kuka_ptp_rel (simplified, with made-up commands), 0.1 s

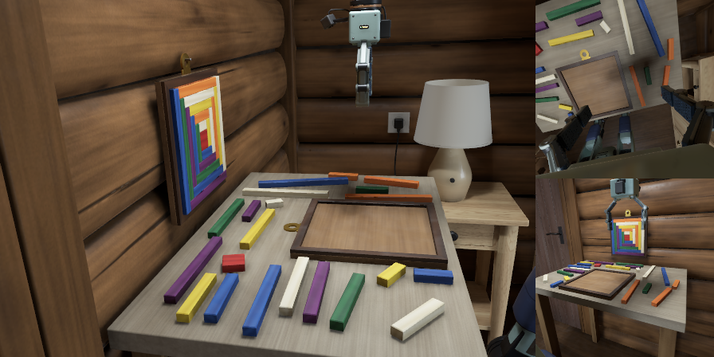R joints 29 23 -2 109 1 48 -31, 422 -226 248, 0 0 -100, 0 -100 0, 138. Torso joints 442. Base. Camera 375 802 403, 24 -92 -30, -97 -24 -5

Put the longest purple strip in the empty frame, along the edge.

PTP_REL {A1 -0.97, A2 0.31, A3 -0.23, A4 -0.09, A5 0.12, A6 -0.21, A7 2.18}
GRIP(98.0)
